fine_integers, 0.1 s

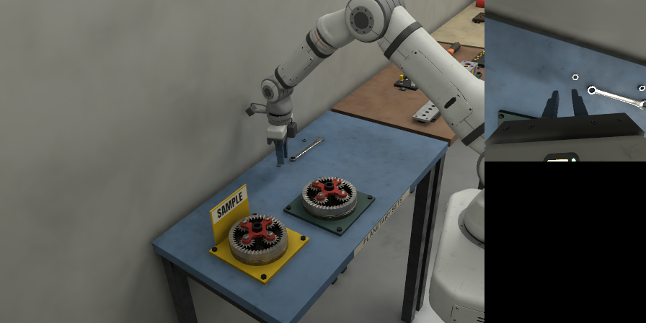R 635 -196 52, -1 1 -100, 10 -99 -1, 25. Base. Camera 143 881 814, 42 -73 -54, -89 -44 -11
63498,-19614,5159,-31313,-1646,115,2451,0,0,0

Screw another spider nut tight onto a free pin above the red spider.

65409,-21309,3988,-30697,-6448,126,2451,-2,0,-3
